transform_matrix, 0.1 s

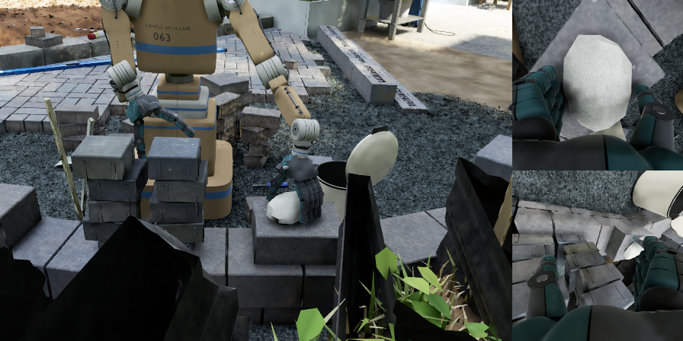R 570 7 558, 18 51 -84, -24 85 47, 156, tips 0 -96 181, 43 93 184, 14 93 184, -14 93 184, -43 93 184. L 697 446 396, 16 -11 -98, -70 -71 -3, 148, tips 0 88 181, 43 -86 184, 14 -86 184, -14 -86 184, -43 -86 184. Camera 1979 220 1218, -88 7 -47, 5 100 5
right matrix: -0.954 -0.237 0.184 0.570 -0.112 0.850 0.515 0.007 -0.279 0.470 -0.837 0.558; gripper: 0.156; thumb: 0.000 -0.096 0.181; index: 0.043 0.093 0.184; middle: 0.014 0.093 0.184; ring: -0.014 0.093 0.184; little: -0.043 0.093 0.184
left matrix: 0.696 -0.700 0.160 0.697 -0.692 -0.713 -0.110 0.446 0.191 -0.034 -0.981 0.396; gripper: 0.148; thumb: 0.000 0.088 0.181; index: 0.043 -0.086 0.184; middle: 0.014 -0.086 0.184; ring: -0.014 -0.086 0.184; little: -0.043 -0.086 0.184

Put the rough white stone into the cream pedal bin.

right matrix: -0.954 -0.237 0.184 0.570 -0.112 0.850 0.514 0.007 -0.279 0.470 -0.838 0.558
left matrix: 0.696 -0.700 0.160 0.698 -0.692 -0.714 -0.110 0.446 0.191 -0.034 -0.981 0.396; gripper: 0.138; thumb: 0.000 0.081 0.181; index: 0.043 -0.078 0.184; middle: 0.014 -0.078 0.184; ring: -0.014 -0.078 0.184; little: -0.043 -0.078 0.184
